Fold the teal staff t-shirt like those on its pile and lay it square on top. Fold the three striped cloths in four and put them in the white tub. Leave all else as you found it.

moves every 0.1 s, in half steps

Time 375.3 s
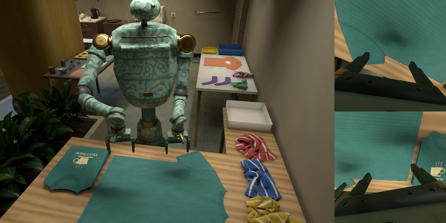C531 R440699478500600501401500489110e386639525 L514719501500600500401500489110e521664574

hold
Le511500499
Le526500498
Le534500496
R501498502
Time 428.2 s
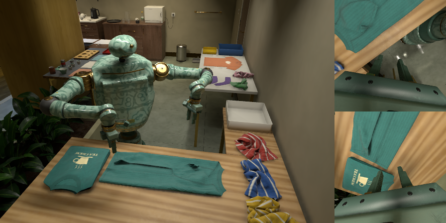C531 R429695478500600500553500415041e358638492 L535695544488599494449499586041e566647615

R492518502500488500500 L453512466499532498500
R491524500500486500500 L444516459499538498500
R491522500500486500500 L444516462498538496500
R490522503500486500500 L441516466496538497500
R490522503500486500500 L442516468497538499500
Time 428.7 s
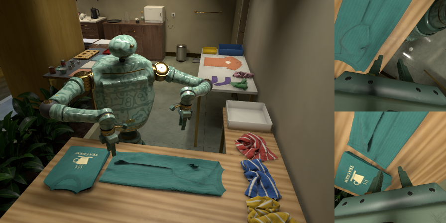C531 R427702479500600501563500423041e356642492 L520700533488599497482501598041e564660598

R489522501500486500500 L443516469499538498500
R489522501500486500500 L442518472498536496500
R489522501500486500500 L441518475496536497500
R489522501500486500500 L440518477497538499500
R492522502500486500500 L441518479497538499500
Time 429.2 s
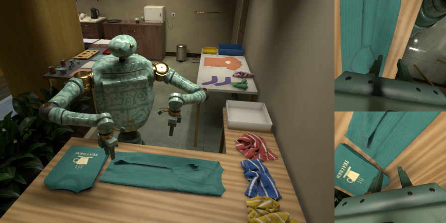C531 R424708479500600501573501432041e354647493 L504705526489599499517503598041e557668581

R492522502497486499500 L442518481496538497500e462534450
R490522503497484499500 L440520482498538496500
R489522501500484500503 L438520486499536498503
R489520501500486500500 L439518487497536499500
R490522503500486500500 L440522489497538499500
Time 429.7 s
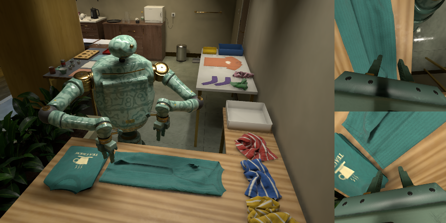C531 R421714479500600500582500443044e352651495 L488711522492600501551504586044e546676568

R492522502500486500500 L439522492497538499500
R491522500500486500500 L440522494496536497500e450530470
R489522501500486500500 L439522496498538496500e446532472
R490522503500486500500 L437522497499538498500
R490522503500486500500 L436524500497538499500
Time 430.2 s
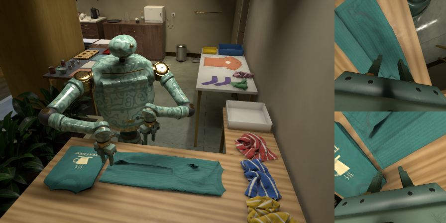C531 R419721479500600500589500454044e350655496 L471717520494600502578503563044e533683559

R491522500500486500500 L437524502497536499500
R492522502500486500500 L437524504497536499500e452514478
R490522503498486501500 L437524504496538497500e452510478
R489522501498486501500 L436524507496538497500e447518485
R489522501500486500500 L436526512499536498500e442526493
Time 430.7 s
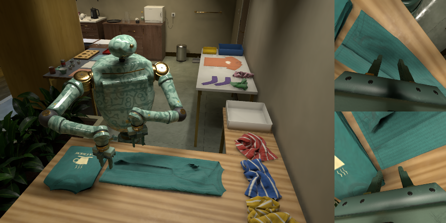C531 R416727480500600500594500466044e348659498 L454724522497600502595502532044e519688554

R490522503500486500500 L435526514499536498500
R492520502500486500500 L435526514497538499500
R492522502500486500500 L434526517497538499500
R491522500499486498503 L435528519497538499503
R489522501499486498500 L433528520497538499500e434526513
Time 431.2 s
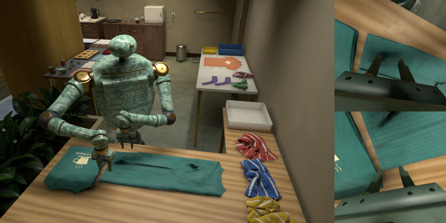C531 R414733480500600500598500479047e346663499 L436732526499600501600501497047e502695554

R490522503500488500500 L433528522497534499500e433526515
R492520502500492500500 L432528525499520498500e437522518
R492520502 L436528525
R494512501 L461516516498502501500
L486506508
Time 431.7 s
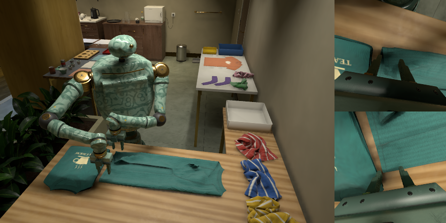C531 R412738480501600500599499484047e345665501 L422738531500600500599500483047e487700558

hold
hold
R503528501 L504528495
R504554503 L508554489
R505556504 L507556492
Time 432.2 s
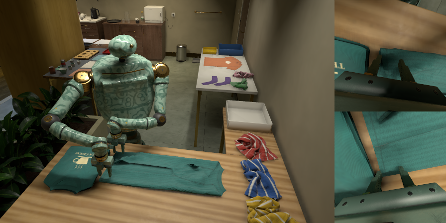C531 R412746481500600501599500484047e346668502 L423746529500600500599500484047e487702560

R503542501 L503542496
R500528500498500501500 L500528500
R501516502498500501497 L501518502500500500497
R499508503 L501508502500500500509
hold
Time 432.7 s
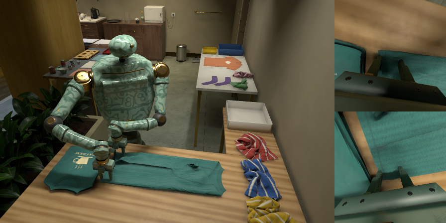C531 R413751481500600500599500484044e348672503 L423750529500600500599500483046e487703562

R498504501
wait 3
R503504501502500499493 L504506500502500499492
R506504499502500499490 L509504500502500499490
R507504501500500500492 L511504499499498498492
R509502500500500500490 L511506499499498498490
R509502500 L511506499
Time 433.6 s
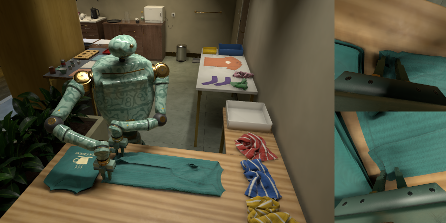C531 R414751480500600500599500484025e350672502 L424750529500600500599500484027e488703562

R509504500499500498490 L513504500500500500490
R509504500499500498490 L513504500500500500490
R509502500500500500492 L511506499502500499492
R512502498502500499492 L514504497501500497492
R515502499 L517504498
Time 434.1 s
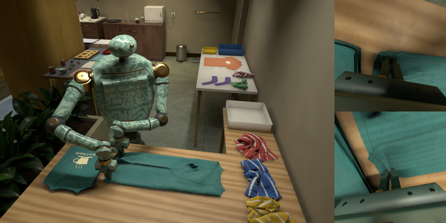C531 R416751480500600500599500484007e352673502 L427750529500600500599500484008e490703562

R511502499500500500500 L513504500500500500495
hold
hold
hold
hold
L494504501502500499522
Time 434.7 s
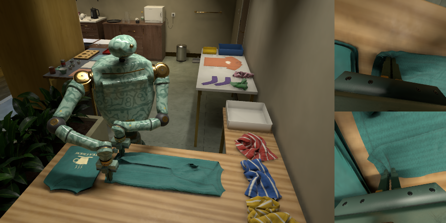C531 R418751480500600500599500484007e353673501 L428750529500600500599500484003e492703563

L484502504501500497536
L482502505500500496500
L484502504499498494514
L485502506499500494500
L485504506499500494500
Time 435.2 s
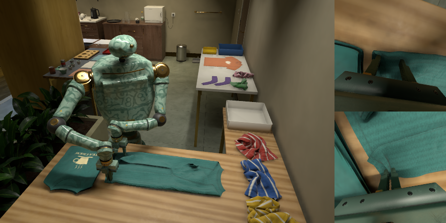C531 R418751480500600500599500484007e353673501 L424750529504600499599496484051e487702562

L491506505
L497510506
hold
L500510504
hold
hold
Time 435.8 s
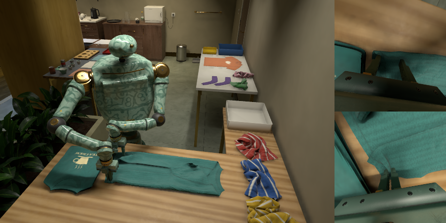C531 R418751480500600500599500484007e353673501 L423750530504600499599496484051e486702562

L504508503501500497494
L508506502501500497490
L512506501501500497490
L513506500501500497490
L513506500e504504507
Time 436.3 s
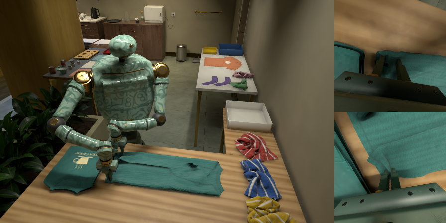C531 R418751480500600500599500484007e353673501 L424750530504600499599496484032e487702562

L511506499501500497490
L511506499501500497490
L512506498499500498493
L513506500
L513506500501500497492
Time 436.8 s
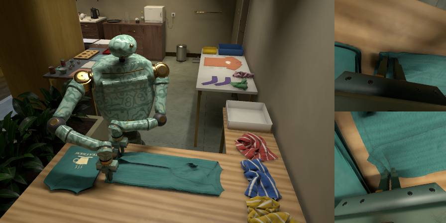C531 R418751480500600500599500484007e353673501 L426750530504600499599496484016e488703563

L515506499501500497492
L517506498
hold
L509506500
hold
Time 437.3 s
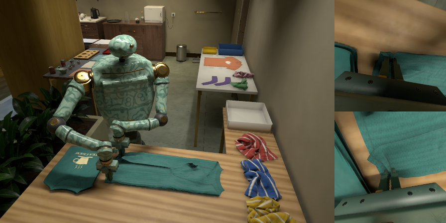C531 R418751480500600500599500484007e353673501 L428750529505600499599495484008e490703563

hold
hold
R503486501 L506490499502500504500
R504470500 L509474500503500510500
R508462498 L506464499502500512495
R509458500500500500495 L506460499501500515500
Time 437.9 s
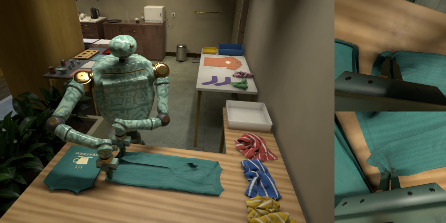C531 R419746480500600500599500484006e353670500 L430746529499600500599501484003e493703562

R512450498 L511450499501500515500
R517440498 L517440498503500514500
R521436498 L521436498504500516500e536488490
R521438498 L523438497504500516500e536486492
R529438496 L529440496503500514500e544480488
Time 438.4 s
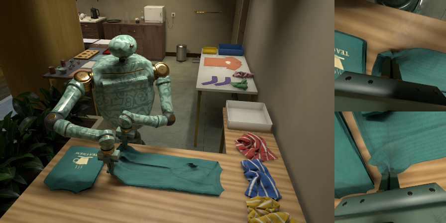C531 R423730479500600500599500484004e354663497 L434730528484599502597516484003e503700560

R537440494 L538442495502500512500e548476488
R542444493 L543442495504500512500e551474489
R542446493 L540446494503500510500
R525466496 L523468497501500506500
L508488498
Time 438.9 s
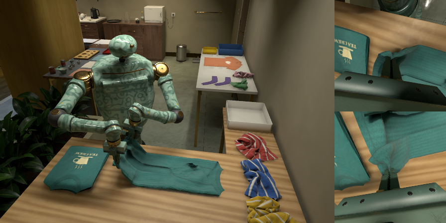C531 R433717477500600500599500484004e363655493 L444717527475597504595526484003e515694558

R498500501
hold
hold
hold
hold
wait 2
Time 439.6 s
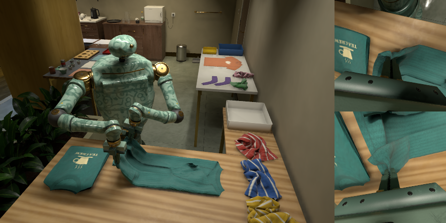C531 R433717477500600500599500484004e363656493 L444717527475597504595526484003e515693557

hold
B501501500
B503505500
L501500502 B506511500
B510518500
B513524500
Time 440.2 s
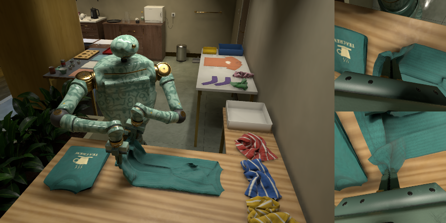C531 R438717476500600500599500484004e368656492 L448717526475597504595525484003e520693556

B516530500
B519536500
B522540500
B524543500
B526546500
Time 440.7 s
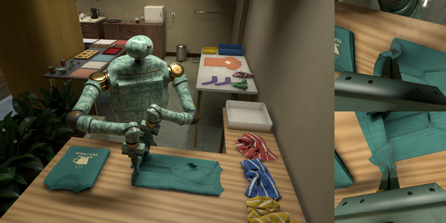C531 R460717472500600500599500484004e390656488 L471717522475597504595526484003e542694553

B527548500
B527550500
B527549500
R501498502 B526547500
B525546500
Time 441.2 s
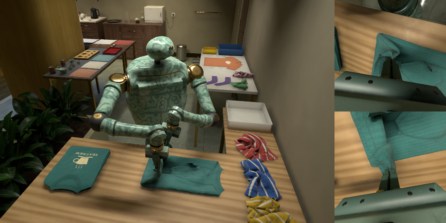C531 R490717467500600500599500484004e419656482 L500717516474597504595526484003e571694547

B524543500
B522539500
B520535500
B516530500
B513524500
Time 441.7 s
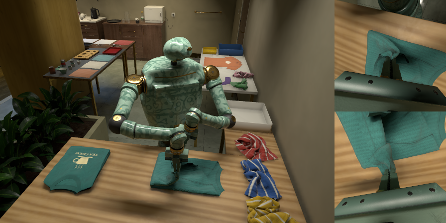C531 R513717462500600500599500484004e442656478 L523717512474597504595526484003e594694543

B510518500
B506511500
B502504500
hold
hold
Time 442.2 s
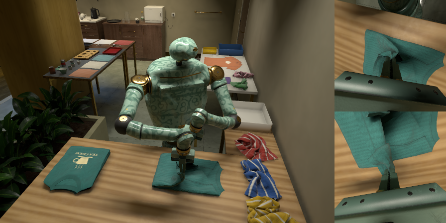C531 R518717461500600500599500484004e448656477 L529717511475597504595526484003e600694542

hold
hold
hold
hold
hold
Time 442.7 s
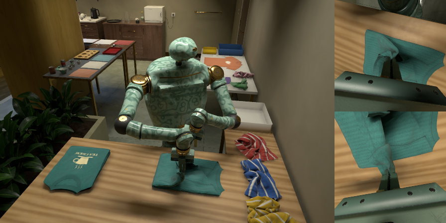C531 R518717461500600500599500484004e448656477 L529717511475597504595526484003e600694542

hold
hold
Re503468494
Re507438487
R501498502e508428489
Re514430492
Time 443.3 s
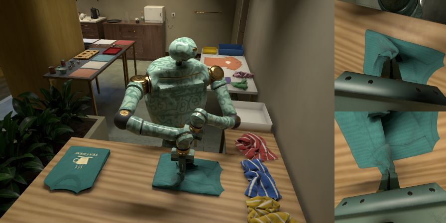C531 R518717461500600500599500484004e449645475 L529717511475597504595526484003e600694542

Re522432495
R498498501e524430498
Re526430502
Re532432505
Re540436508
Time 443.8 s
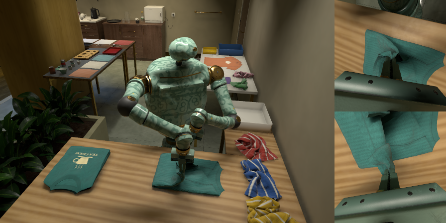C531 R518717461500600500599500483004e456627475 L529717511475597504595526484003e600694542

Re545436512 Le502500499
R512504501501498502500e550462509 L512504501500500504500
R539512497501498506500e553512501 L538512498502500512500e510506515
R562518497500500509500e556550495 L557520497503500519500e536530563
R570522495500500509500e560564497 L566522496502500521500e533532575
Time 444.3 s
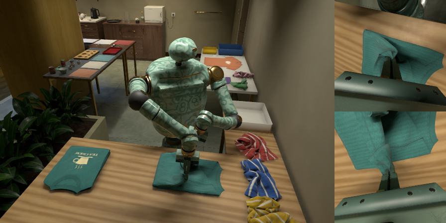C531 R525719461496600501599504484004e470624476 L535719510467594506593533485003e605697549

R563524496500500509500e561558504 L560524497503500519500
R553530497499500507500e561552508 L549528499503500514500
R546532496500500504500 L543532495502500512500
R541530496500500504500 L541532496502500512500
R541530496501500506500 L541532496502500512500
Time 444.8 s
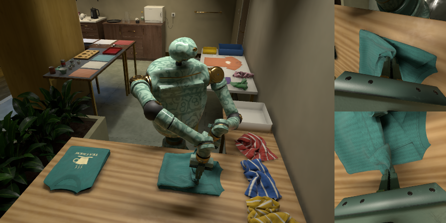C531 R540727459490599502598510484004e485637479 L549727509454588508587547486003e610703563

R543532495499500507500 L542532498502500512500
R541534496499500507500 L541532496502500512500
R537536496499500507500 L538536495502500512500
R532536496499500507500 L532536496501500511500
R526532498499500507500 L527532499500500509500
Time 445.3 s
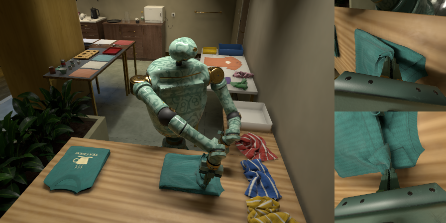C531 R550736458483598503597518484004e502652488 L560736508444582510581557487003e611705571

R520530499499500507500 L524528498500498509500e490508515
R516520500e567560582 L520522499502498508500e490508510
R511508503e542534557
Re515510519
L498500501
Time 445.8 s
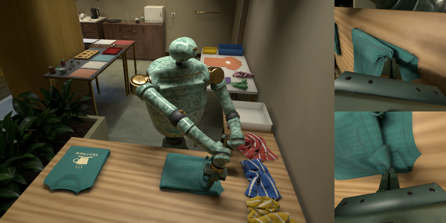C531 R554741458480598503597521484004e514663503 L564741507439579510578562488003e609706573

hold
hold
hold
hold
hold
L500498500
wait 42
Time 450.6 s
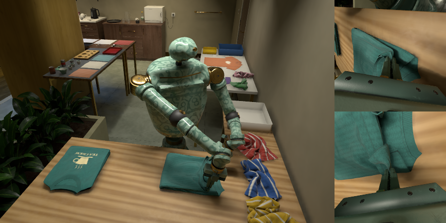C531 R554741458480598503597520484004e514663503 L564741507439579510578562488003e609706573

R499500498501500497511e476486472 L500498500497502495512
R499498498499500494526e453470441 L501498497496500488527
R496496502500500491500e448468441 L501496497497500486500
R496494505499500489517 L499496498499500485517
R492494506499500489500 L493496499498500479500
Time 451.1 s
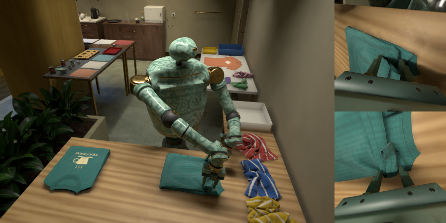C531 R553740458486599502598514484047e505657491 L564741507449586508584552486047e610706572

R486496508500500491517 L484496500495500473516
R483496507500500491500 L478494501496500471500
R484496508499500489516 L478494501496500471517
R485496510499500489500 L479494500495500469500
R487498509500500491500 L482496500495500469500
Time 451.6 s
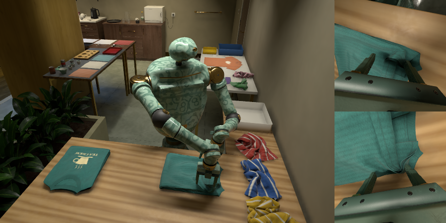C531 R549740461495600501599505484080e493651483 L558739507475597504595525484080e608704566

R489506508499500489500 L484504500496500466500e480498472
R492512506498500483500 L490512498496500466500e474500473
R495514507497500481500 L492514498495500464500
R499512507497500481500 L496512497495500464500
R520506503499500485500 L515506494495500473500
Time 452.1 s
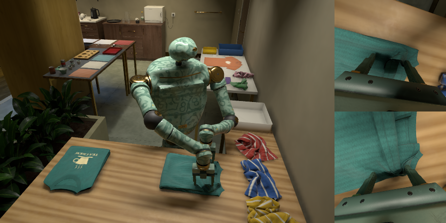C531 R548743462510599498598489484080e483650479 L557742506507600499598493484080e602704558

R539500497500500487500 L537500494497500481500
R550498496498500488500 L549498494499500485500e526484493
R550498496498500488500 L549498494499500485500e535476488
R550496496498500488500 L546496493497500486500
R549496494498500488500 L546496493497500486500
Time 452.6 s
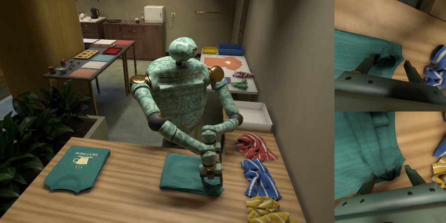C531 R562742461522598497596478484080e488654481 L569742504521598496596478485080e609699556

R549498494498500488500 L546500493498500488500
R546500493498500488500 L546502493500500491500
R545500494497500486500 L548502492499500494500
R545498494497500486500 L546502493499500494500
R544498493496500488500 L545502494499500494500
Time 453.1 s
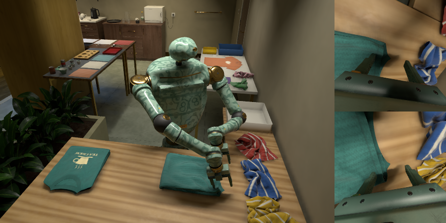C531 R574742459533594495593467485080e494659486 L582743502529596496594471485080e614697558

R542494493497500490495 L544496493500500496495
R520464499499500498500 L528466494500500504500
R496432502501500506495 L512434496500500513493
R484416504502500512500e490432478 L504418498502500517500e546446480
R485422506502500512500 L502422499504500516500e549434474
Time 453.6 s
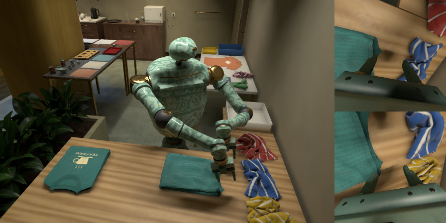C531 R576728459530595495594470485070e496653485 L587729500521598496597479484070e623689556

R490450503500500509500 L502450499504500512500e534452482
L500484500e512482493
R498498501501500502500
L498500501500500500500
hold
B500500499
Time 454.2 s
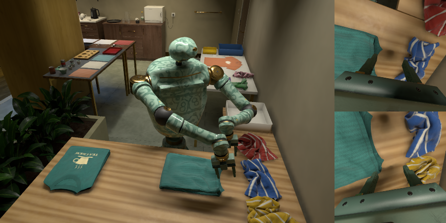C531 R576724459527596496595473485070e496648484 L587725500517598497597483484070e627683554

R498498501 B499501492
B498502479
B497503463
B497503450
B496504440
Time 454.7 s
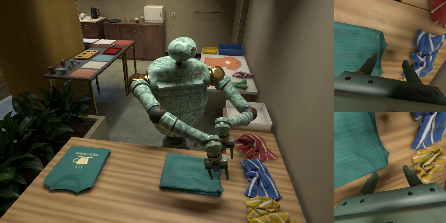C531 R563724455526596493593473475070e487648487 L579725495517598495595483475070e624683544

B495505432
B495506428
B495506429
B495505434
B495505440
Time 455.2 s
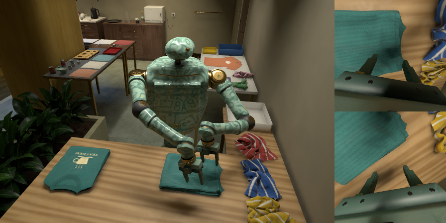C531 R531724449524596486583473452070e465648501 L556725484515598491585483451070e612683520

B496504450
B498503464
B499501478
hold
hold
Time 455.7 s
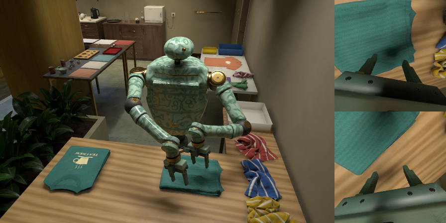C531 R515724450522596484577472443070e456648508 L545725481514598490579483441070e605683510

hold
hold
hold
R481498519504514498500 L504498500500498500500
R461496537509528495497 L508496498500494500500
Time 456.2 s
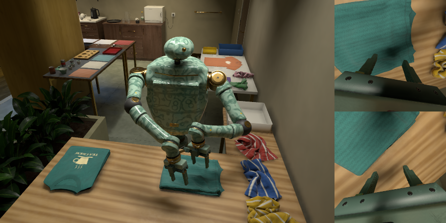C531 R514724451522596484575473440070e454647508 L546725481514598490580483442070e605683511

R454494545511534494500 L508496498500494500500
R456494544511534494500 L507496496500494500497
R459496542512534496500 L507498496500494500500
R462498543512534496500e458468507 L504498495500494500500
R464498542511534494500e464466508 L503498496500494500500
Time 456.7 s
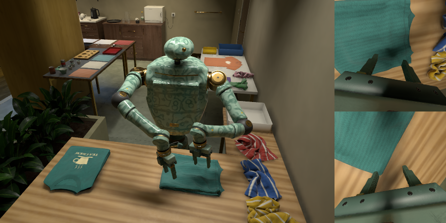C531 R503723462522597485551476417067e439638509 L547725480514599491583483447067e606682510

R464498542509534495497e464470510 L501498497500492500500
R467498540510534497500 L498498496500492500500
R469500539512534496500 L496500497500494500497
R472500537512534496500 L495500496500494500500
R473500539510534497500 L494502497500494500500
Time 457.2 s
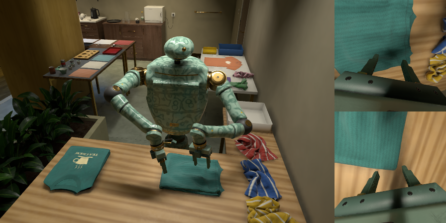C531 R494723473521597487520483404064e430632512 L547725478515599492586483452064e605681510

R477500537510532497500 L489500497500494500500
R479502536510534497500 L487500498498494501500
R480502535510534497497e480492509 L487502498498494501500
R483502536510534497500e470504512 L486502496500494500497
R485502535509534495500 L484502495500494500500
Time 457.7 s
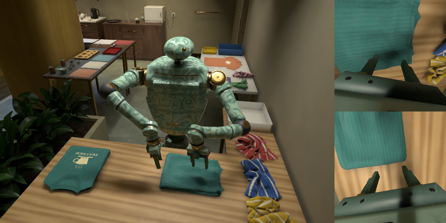C531 R489724483520597489488491401064e424629515 L544725477515599493589483457061e602682508

R487502534509534495500e476504510 L482502496500494500500
R488504533510534497500e486500508 L482504496500494500500
R492504532510534497497e488506507 L478504496500494500497
R494506531510534497500e485510506 L478504496500494500500
R495506532508534498500e488506504 L476506497500494500500
